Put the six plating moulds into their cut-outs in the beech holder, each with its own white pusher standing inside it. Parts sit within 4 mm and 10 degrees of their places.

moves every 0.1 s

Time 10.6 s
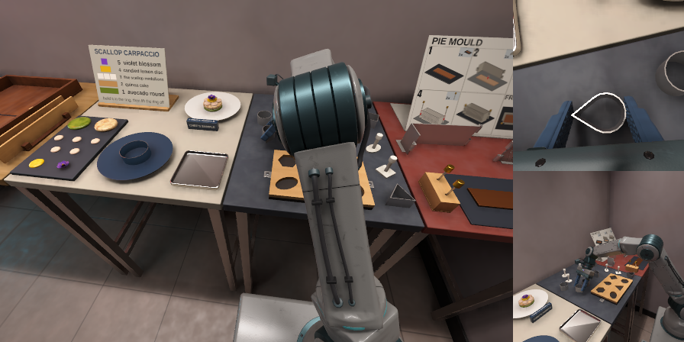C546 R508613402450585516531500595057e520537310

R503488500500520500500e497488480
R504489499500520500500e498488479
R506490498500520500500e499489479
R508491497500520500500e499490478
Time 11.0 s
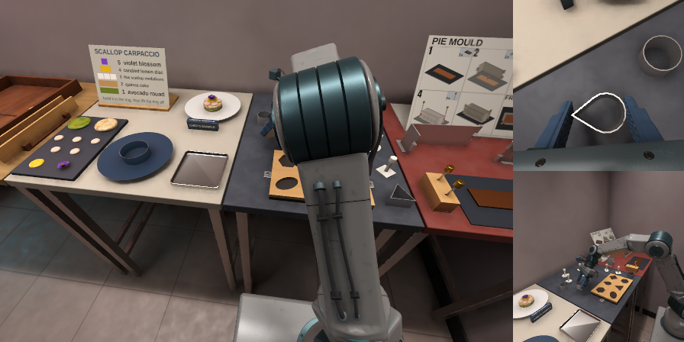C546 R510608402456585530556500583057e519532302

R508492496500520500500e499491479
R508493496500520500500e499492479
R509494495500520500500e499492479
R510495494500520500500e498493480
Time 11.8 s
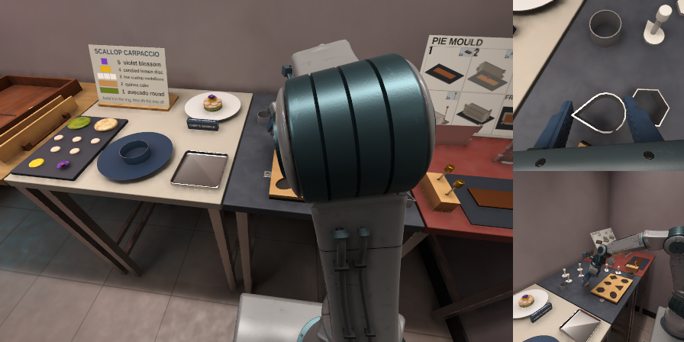C546 R517604397479585549592500538057e518526286

R511499493500520500500
R511500492500520500500e482503488
R511500492500520500500e476505490
R510500492499520499500e473507491
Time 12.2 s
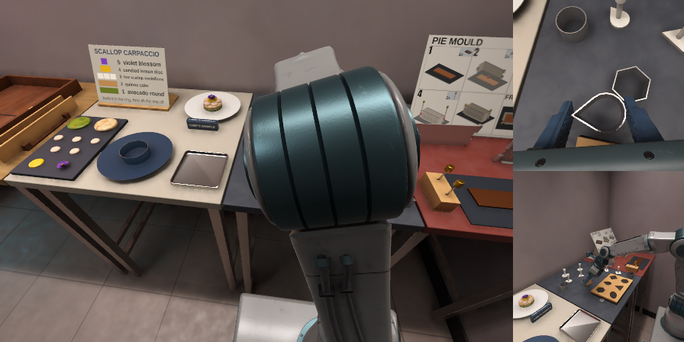C546 R522603394494584553599501510057e512527280

R512500492499520499500e471510493
R512500492500520500500
R511500491500520500500
R511500491500521500500
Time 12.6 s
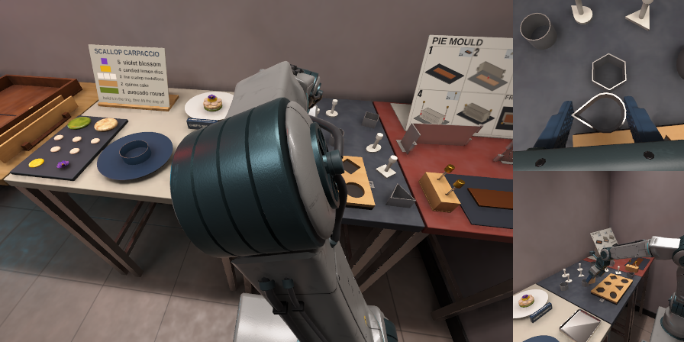C546 R527603391509585552598501482057e500532278

R511500491500521500500
R511500491500520500500
R511500491500520500500
R511500491500520499500
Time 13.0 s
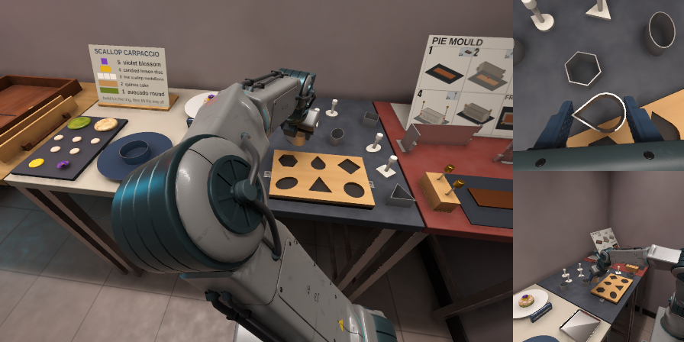C546 R531603388522585548590501457057e487539278

R511500490500520499500
R511500490500520500500
R511500490500520500500
R510500490499520500500
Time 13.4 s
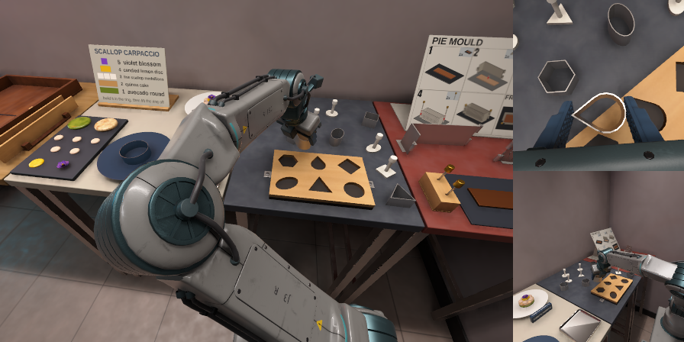C546 R536603383537584539572501430057e477548281

R510500490499520500500e482524514
R510500490500520500500
R510501489500520500500
R510501489500520500500
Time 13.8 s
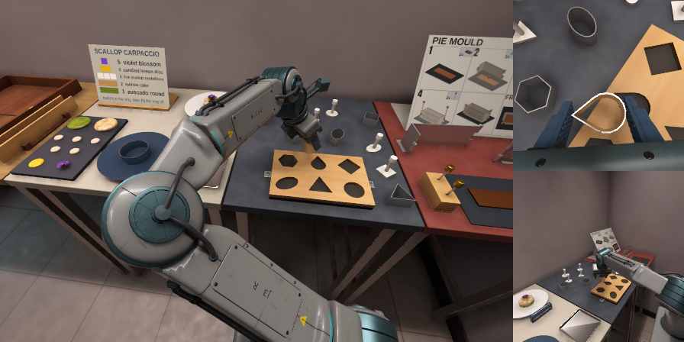C546 R540604379546585526549500413057e471557286

R510501490500520500500
R509502490500520500500
R509502489500520500500
R509503489500520500500
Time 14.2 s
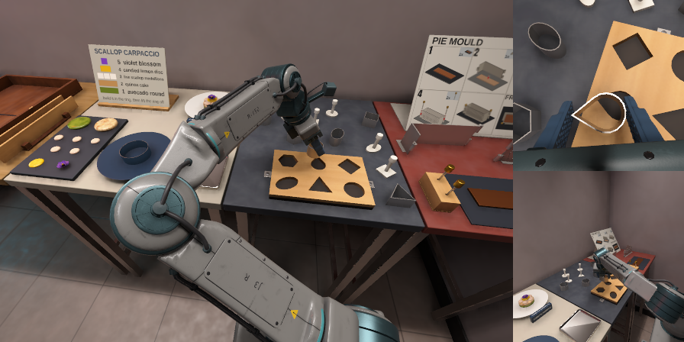C546 R543604375551585514526501403057e468564293

R508504489500520500500
R508506490499520500500
R506508492499518500500
R504509494500514500500e499515515
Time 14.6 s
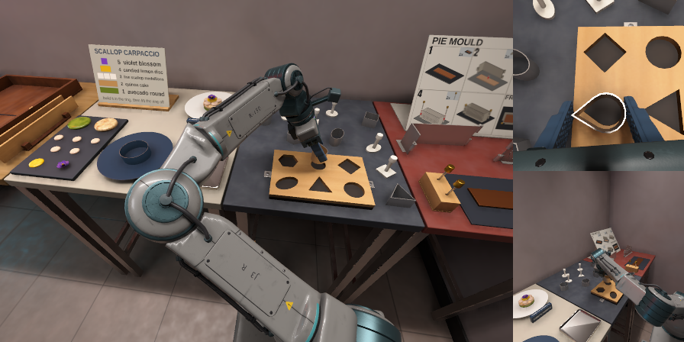C546 R547607370553585497494500400057e468570300

R502506496500508500500
R501502498500503500500
hold
R500500500
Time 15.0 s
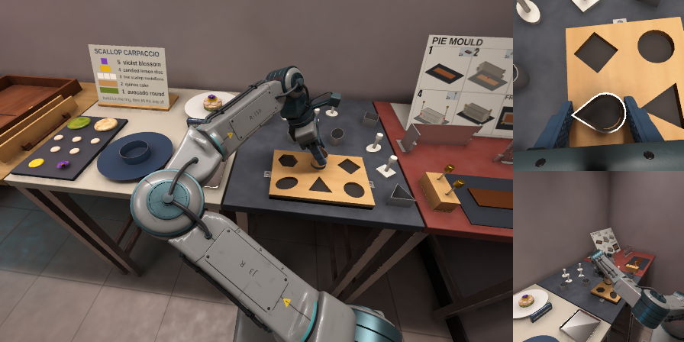C546 R547608369553585493487500401057e468573302

hold
R501503501
R502505501
R502505500
R501504500500500501500
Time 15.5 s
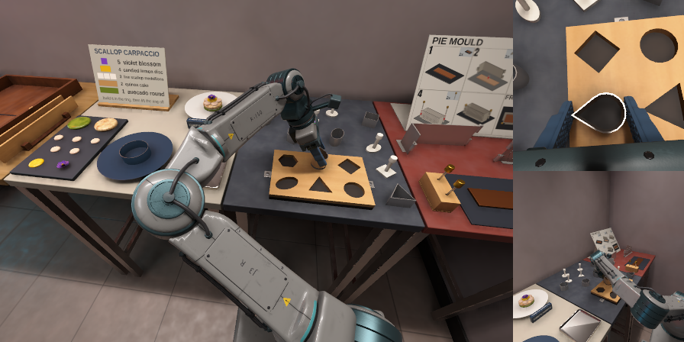C546 R548610370553585493487500401057e468573302

R500504500
R500505500
R500507500
R500508500
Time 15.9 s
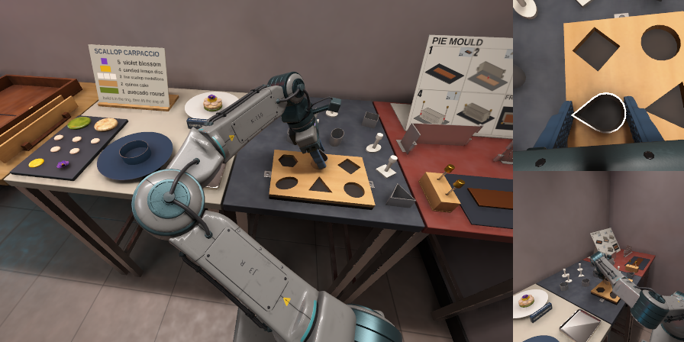C546 R548612370552585493487500401057e467574303

hold
hold
R500500500
hold
R500500500500500500510
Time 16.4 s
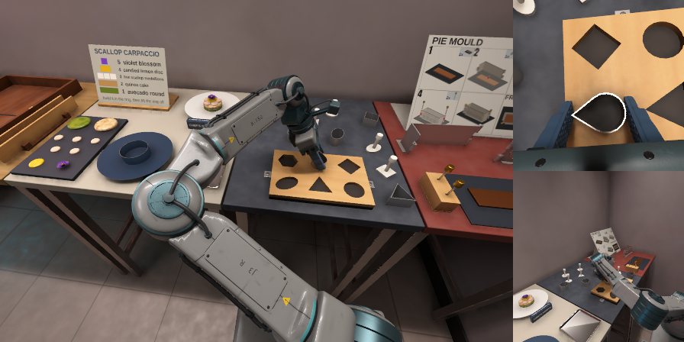C546 R548614370552585493487500401057e467574303

hold
R500498500
R501487501500499500500
R504476503500497500500
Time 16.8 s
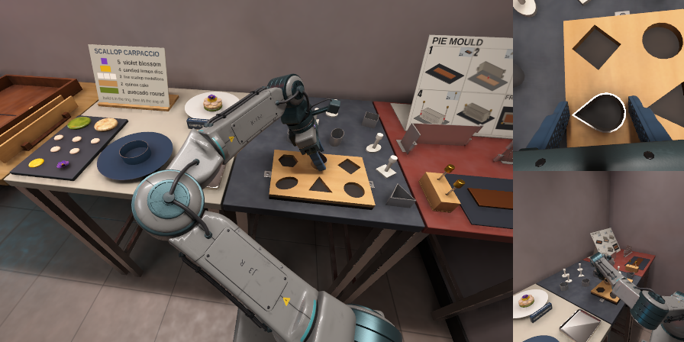C546 R548612370552585493488500401067e468573302

R515476513500490500500
R526483523500484499500
R532492530500481499500e521482514
R533497531500480500500e523483515
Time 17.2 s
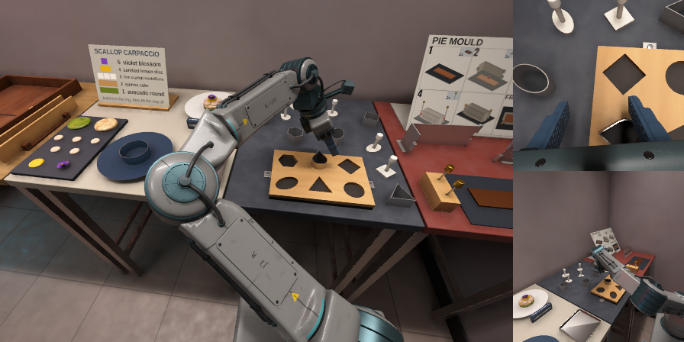C546 R556604378553585503507500400067e474566306

R533499532500480500500
R533500531501480500500
R533500531501480499500
R533500532501480499500
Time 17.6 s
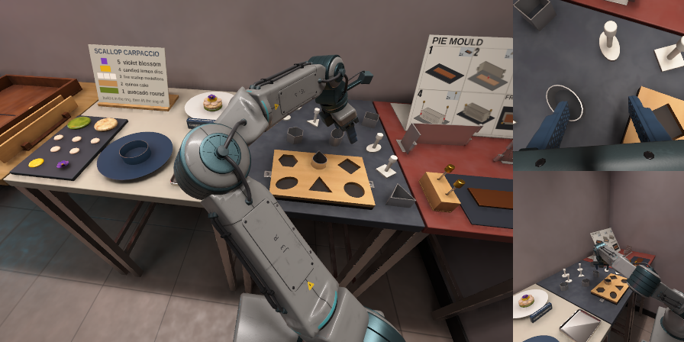C546 R568604389551585516531500405067e486558312

R533500532501480500500
R532500531501479500500
R532499531501479500500e540484514
R532500532501480500500
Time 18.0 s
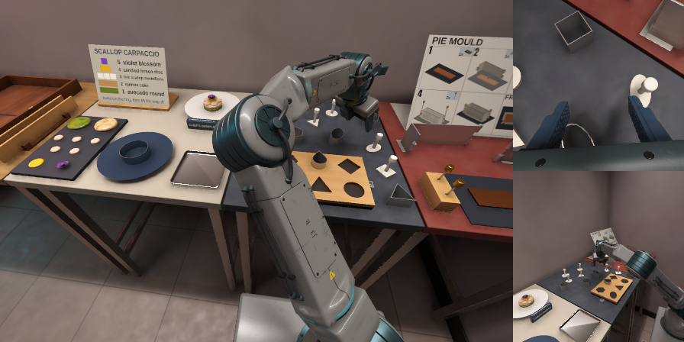C546 R581604402544584530557500418067e502550318

R532501532501480500500
R531501531501480500500
R530502530501480499500
R528506530501481500500
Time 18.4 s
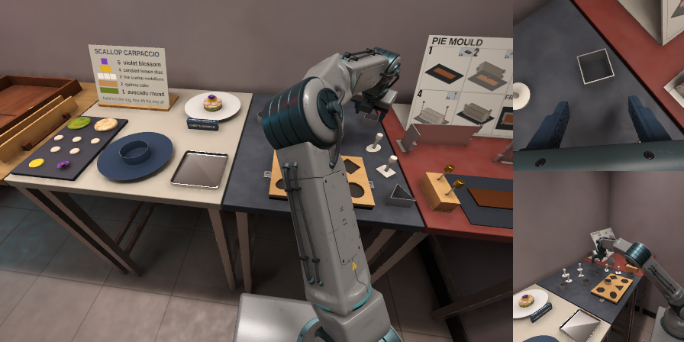C546 R594604415534584542577500436067e521547324

R522510524501485500500
R514512518501489500500
R505508510
R502503503500498500500
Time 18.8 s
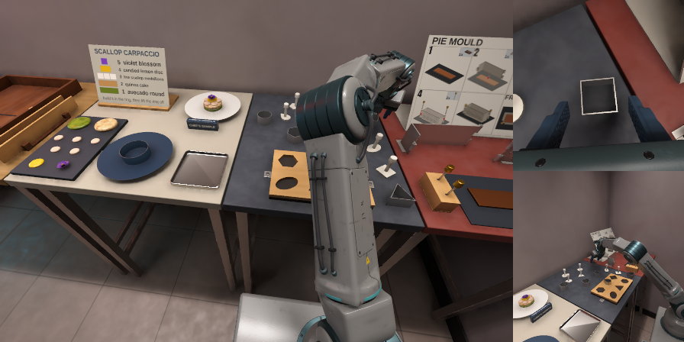C546 R602608424526584548588500453067e532549329

hold
hold
R503509505
R505517510
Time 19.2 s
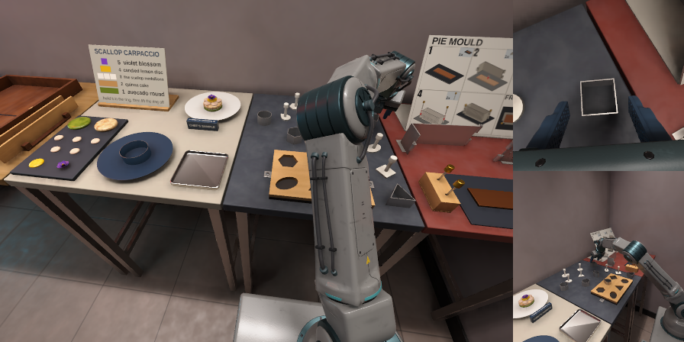C546 R603609425525584548588500453067e532550330

R506520511e504513512
R504515507500499500500e502510509
R503508504
R502505503
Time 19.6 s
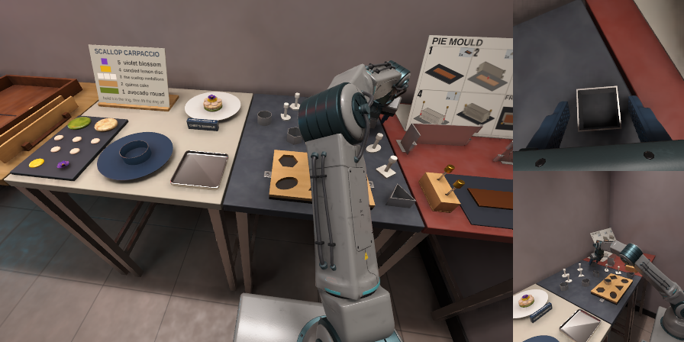C546 R604616428525584548589500454067e534554333

R500503502
hold
R500500500
R500499500500500500460
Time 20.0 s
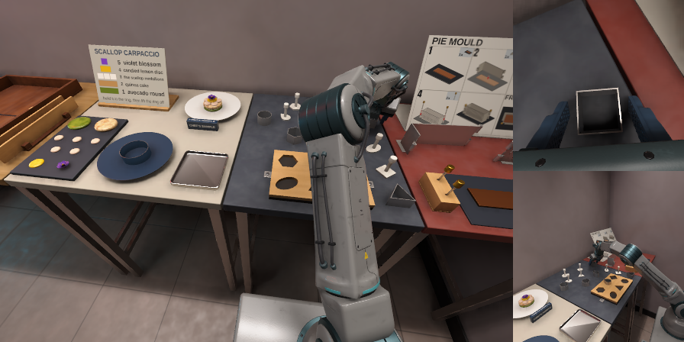C546 R605617429525584548589500454067e534555334

R500500500500500500460
R500500500500500500460
R500500500500500500490
R500498500500500500490
R499486500500496500490
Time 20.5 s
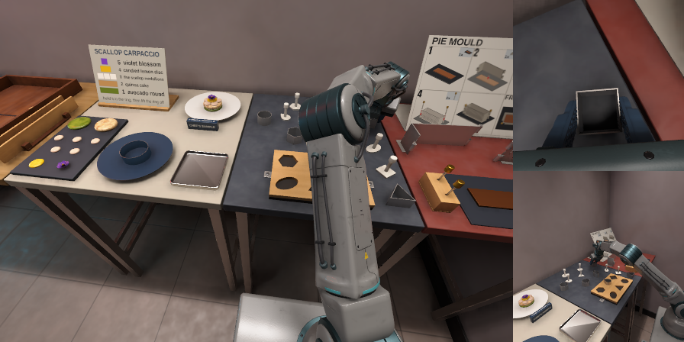C546 R605617429525584548589500454045e534555334

R498471498500491500500
R493460489500486500500
R487460479500482500500
R479470468500480500500
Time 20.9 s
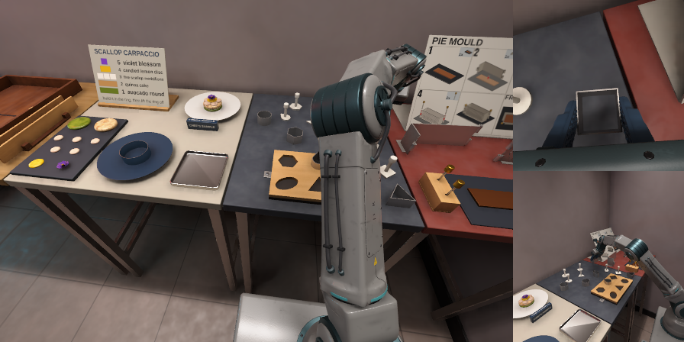C546 R602603425516584552596500470045e537546326

R474483460500480500500e498465457
R471494456500480501500e498468455
R470499454499480501500
R471501454499479500500
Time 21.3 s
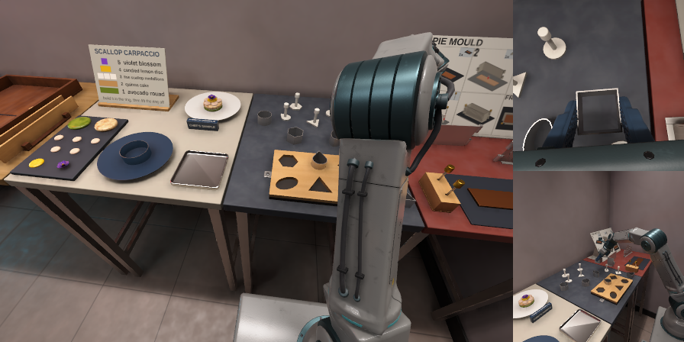C546 R592598410502583555600500495045e537532307

R471500453499479500500
R471500453499479500500
R471500453500480501500
R471502453500480501500
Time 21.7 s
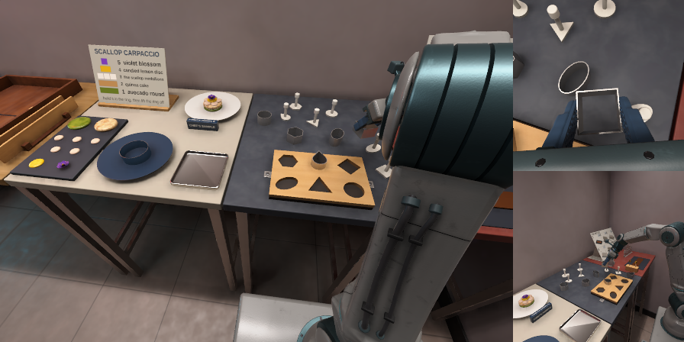C546 R579598388485583553596500528045e542523287

R472504453499480500500
R474513457499480500500
R477522464499481500500
R486526477499485500500
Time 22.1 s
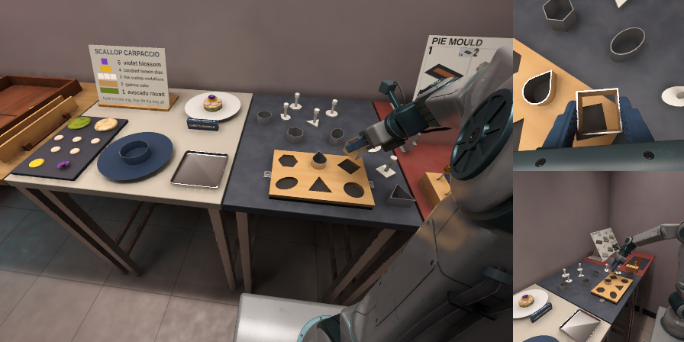C546 R568603371471584546584500554045e546521272

R493523489499490500500
R498514497
hold
hold
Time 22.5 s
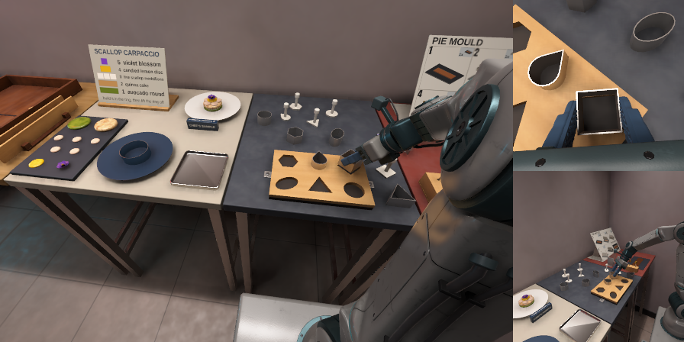C546 R566610368467584543579500561045e545521275

hold
R501501500
R501503499501499500500
R501504499
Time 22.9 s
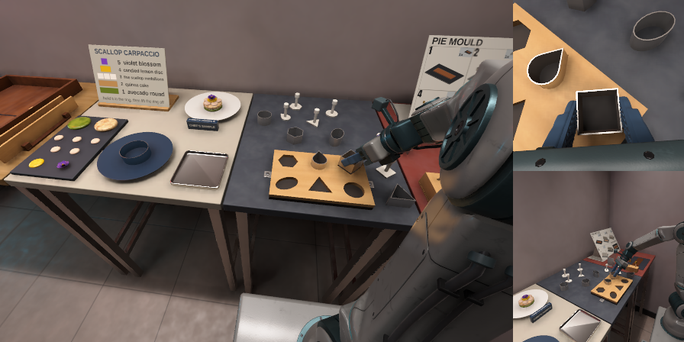C546 R567610368466584543579500561045e545521275

R501504499
R500506499
R500508500
R500507500
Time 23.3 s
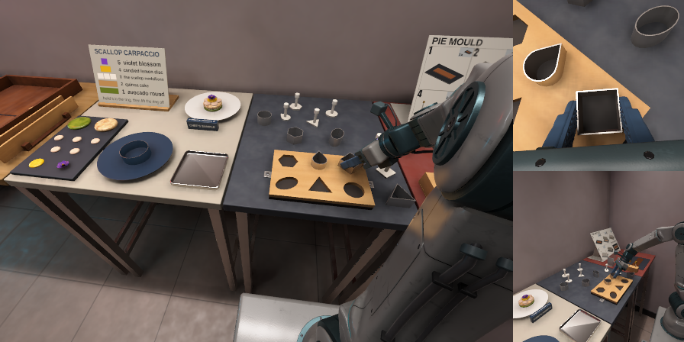C546 R567613368466584543579500562045e545521277

hold
hold
hold
R500500500500500500510
hold
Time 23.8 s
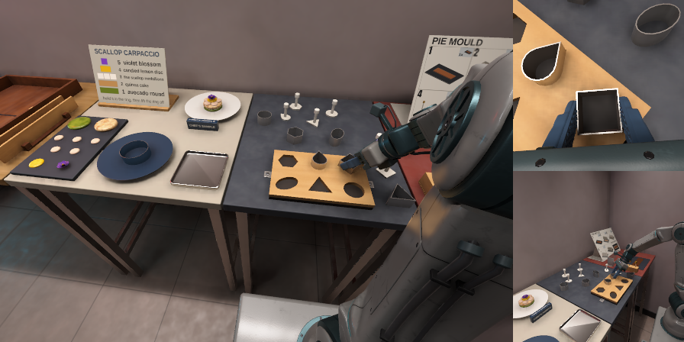C546 R567613368466584543579500562050e545521277

hold
hold
R500498500
R501488500
R502478497500501500520
